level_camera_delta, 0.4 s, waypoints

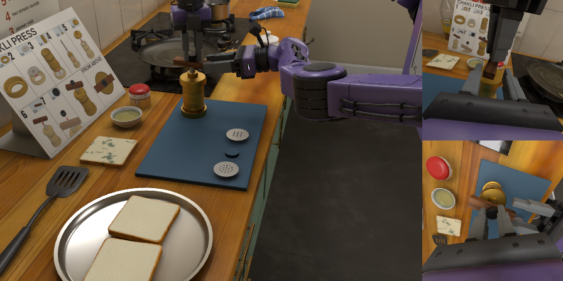R -53 429 1074, 0 100 0, 97 0 23, 22. L -7 454 1065, -97 17 17, 17 0 99, 42. Base. Camera 616, 0 55 84, 100 1 0

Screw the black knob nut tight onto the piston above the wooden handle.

R500501500500549500478 L500500500 B500500500
